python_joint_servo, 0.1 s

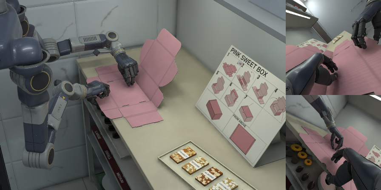R joints -19 -3 -39 103 -44 -50 48, 384 106 10, 42 18 -89, 82 34 46, 46, tips 15 18 124, 24 79 125, 6 79 125, -10 40 65, -21 39 59. L joints 43 48 -56 54 101 -82 -89, 542 168 20, 7 -42 -90, -13 89 -43, 4, tips 15 -39 123, 24 -58 126, 6 -58 126, -10 -40 66, -22 -39 59. Torso joints 603. Base. Camera -31 -1352 984, 33 78 -54, 92 -39 0
right.servo_j([-0.340, -0.046, -0.682, 1.800, -0.769, -0.877, 0.830])
right.gripper.move(0.046)
right.move_thumb(0.015, 0.018, 0.124)
right.move_index(0.024, 0.079, 0.125)
right.move_middle(0.006, 0.079, 0.125)
right.move_ring(-0.010, 0.040, 0.065)
right.move_little(-0.021, 0.039, 0.059)
left.servo_j([0.744, 0.844, -0.972, 0.948, 1.758, -1.426, -1.555])
left.gripper.move(0.004)
left.move_thumb(0.015, -0.039, 0.123)
left.move_index(0.024, -0.058, 0.126)
left.move_middle(0.006, -0.058, 0.126)
left.move_ring(-0.010, -0.040, 0.066)
left.move_little(-0.022, -0.039, 0.059)
torso.move(0.603)
base.move(0.000, 0.000, 0.000)

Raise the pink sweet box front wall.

right.servo_j([-0.352, 0.013, -0.696, 1.806, -0.753, -0.968, 0.840])
right.gripper.move(0.064)
right.move_thumb(0.014, 0.004, 0.124)
right.move_index(0.024, 0.082, 0.125)
right.move_middle(0.006, 0.083, 0.126)
right.move_ring(-0.010, 0.040, 0.066)
right.move_little(-0.021, 0.039, 0.060)
left.servo_j([0.737, 0.837, -0.976, 0.927, 1.750, -1.418, -1.571])
left.gripper.move(0.031)
left.move_thumb(0.012, -0.012, 0.127)
left.move_ring(-0.010, -0.040, 0.065)
left.move_little(-0.021, -0.039, 0.059)
